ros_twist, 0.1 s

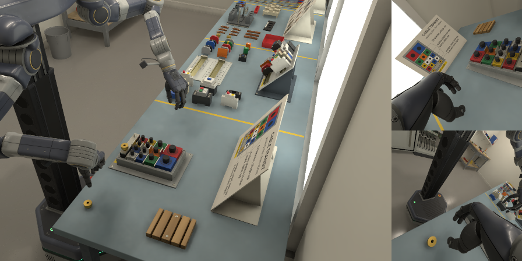R 336 -314 110, 0 0 -100, -49 87 0, 40, tips 15 18 124, 24 73 125, 6 74 125, -10 40 66, -21 39 60. L 447 151 131, 0 -1 -100, -86 50 0, 36, tips 14 -22 124, 24 -72 126, 6 -72 126, -10 -40 66, -21 -39 59. Base. Camera 877 -953 960, -22 74 -63, 95 32 5

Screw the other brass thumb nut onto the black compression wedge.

right_twist: {linear: {x: 0.000, y: -0.116, z: -0.148}, angular: {x: 0.00, y: 0.00, z: 0.00}}
right_gripper: {position: 0.033}
right_thumb: {thumb_x: 0.000, thumb_y: 0.000, thumb_z: 0.000}
right_index: {index_x: 0.000, index_y: 0.000, index_z: 0.000}
right_middle: {middle_x: 0.000, middle_y: 0.000, middle_z: 0.000}
right_ring: {ring_x: 0.000, ring_y: 0.000, ring_z: 0.000}
right_little: {little_x: 0.000, little_y: 0.000, little_z: 0.000}
left_twist: {linear: {x: 0.000, y: 0.000, z: 0.000}, angular: {x: 0.00, y: 0.00, z: 0.00}}
left_gripper: {position: 0.036}
left_thumb: {thumb_x: 0.000, thumb_y: 0.000, thumb_z: 0.000}
left_index: {index_x: 0.000, index_y: 0.000, index_z: 0.000}
left_middle: {middle_x: 0.000, middle_y: 0.000, middle_z: 0.000}
left_ring: {ring_x: 0.000, ring_y: 0.000, ring_z: 0.000}
left_little: {little_x: 0.000, little_y: 0.000, little_z: 0.000}
cmd_vel: {linear: {x: 0.000, y: 0.000}, angular: {z: 0.00}}
